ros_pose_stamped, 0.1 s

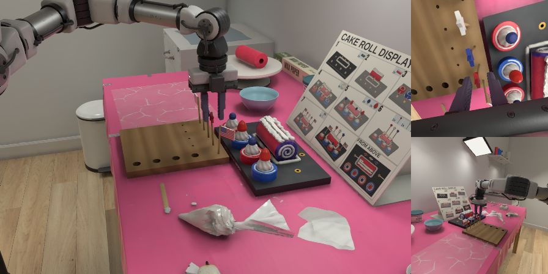R 724 81 864, 1 0 -100, 100 -2 1, 28. Base. Camera 455 -801 1280, 24 86 -46, 96 -28 -1
pose: {position: {x: 0.7236, y: 0.0811, z: 0.8644}, orientation: {x: 0.716, y: 0.698, z: 0.002, w: 0.002}}
gripper: {position: 0.0280}
base: {forward: 0.0000, left: 0.0000, turn_left: 0.000}

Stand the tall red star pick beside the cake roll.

pose: {position: {x: 0.7236, y: 0.0814, z: 0.8586}, orientation: {x: 0.716, y: 0.698, z: 0.003, w: 0.002}}
base: {forward: 0.0000, left: -0.0001, turn_left: -0.001}
